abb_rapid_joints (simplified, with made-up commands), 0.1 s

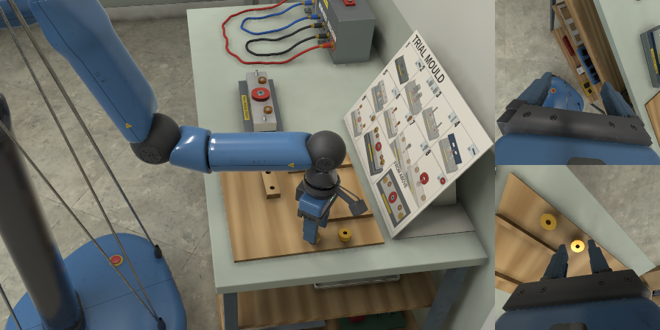R joints 31 16 82 0 -98 -156, 469 -450 52, 0 0 -100, -82 -58 0, 40. L joints 6 -61 143 -2 -52 -147, 200 233 124, 49 7 -87, 55 -80 24, 94. Torso joints 805. Base. Camera 34 -1085 968, 29 66 -69, 92 -40 0
T_ROB_R: MoveAbsJ [31.1,15.8,81.9,0.0,-97.7,-156.4], v10, fine, tool0;
T_ROB_R: g_MoveTo 39.9;
T_ROB_L: MoveAbsJ [5.7,-60.7,142.7,-1.8,-52.5,-147.1], v10, fine, tool0;
T_ROB_L: g_MoveTo 94.0;
Set_torso [804.6];
Set_base [0.0,0.0,0.0];

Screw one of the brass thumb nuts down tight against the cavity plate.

T_ROB_R: MoveAbsJ [31.0,15.7,82.1,0.0,-97.7,-156.4], v10, fine, tool0;
T_ROB_L: MoveAbsJ [6.6,-60.7,142.7,-1.3,-52.4,-148.2], v40, fine, tool0;
Set_base [0.0,-0.2,0.0];
